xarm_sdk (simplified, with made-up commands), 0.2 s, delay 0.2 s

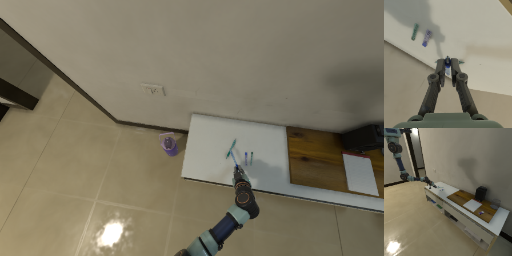R 372 -218 63, 65 -4 -75, -45 78 -43, 10. Base. Camera 255 9 865, 36 6 -93, 16 -99 0
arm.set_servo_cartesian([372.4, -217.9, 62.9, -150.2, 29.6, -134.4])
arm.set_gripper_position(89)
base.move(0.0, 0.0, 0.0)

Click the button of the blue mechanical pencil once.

arm.set_servo_cartesian([373.9, -218.3, 87.3, -135.4, 4.1, -97.6])
arm.set_gripper_position(4)
